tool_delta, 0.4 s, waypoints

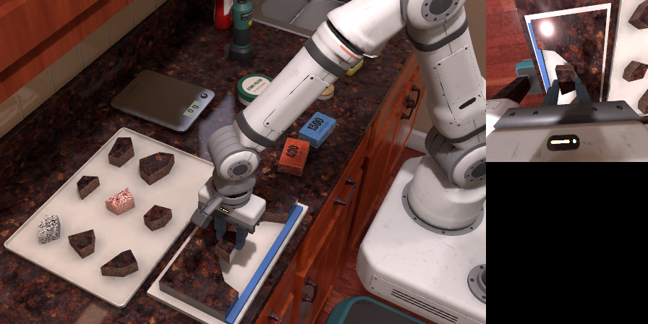R -4 901 685, -1 100 1, -87 -1 50, 30. Camera 996, 1 71 70, 100 -2 0

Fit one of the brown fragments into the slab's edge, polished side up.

R525464507500500507470
